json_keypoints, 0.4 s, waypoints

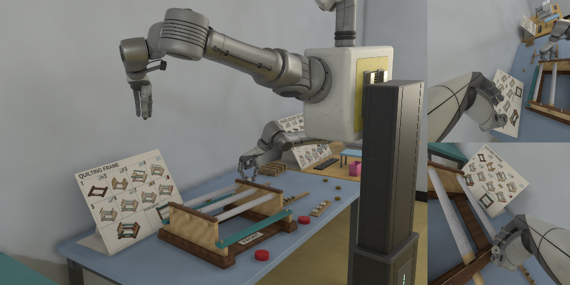R 530 -91 179, 0 0 -100, 87 49 0, 14, tips 16 33 134, 26 64 135, 7 62 135, -11 46 60. L 534 429 530, 0 0 -100, -76 64 0, 28, tips 15 -28 134, 25 -73 135, 7 -73 135, -11 -73 131. Base. Camera -598 1245 739, 69 -69 -22, -71 -70 -3
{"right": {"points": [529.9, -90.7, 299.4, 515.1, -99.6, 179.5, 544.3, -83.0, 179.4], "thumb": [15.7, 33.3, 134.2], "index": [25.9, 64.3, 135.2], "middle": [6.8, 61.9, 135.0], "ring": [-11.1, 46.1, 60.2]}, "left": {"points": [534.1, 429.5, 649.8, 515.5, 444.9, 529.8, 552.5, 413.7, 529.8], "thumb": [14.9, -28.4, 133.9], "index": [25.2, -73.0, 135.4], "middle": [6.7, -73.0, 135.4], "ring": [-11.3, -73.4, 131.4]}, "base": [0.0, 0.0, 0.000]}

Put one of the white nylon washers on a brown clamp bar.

{"right": {"points": [529.1, -90.7, 294.7, 520.2, -96.0, 174.7, 537.6, -86.1, 174.6], "thumb": [13.7, 41.3, 132.2], "index": [24.9, 59.5, 133.6], "middle": [6.8, 59.7, 134.0], "ring": [-11.0, 46.4, 60.3]}, "left": {"points": [534.1, 429.3, 649.8, 515.5, 444.9, 529.8, 552.6, 413.7, 529.8], "thumb": [14.5, -27.7, 134.6], "middle": [6.7, -72.9, 135.4], "ring": [-11.3, -73.8, 131.3]}, "base": [-0.1, 0.1, 0.000]}
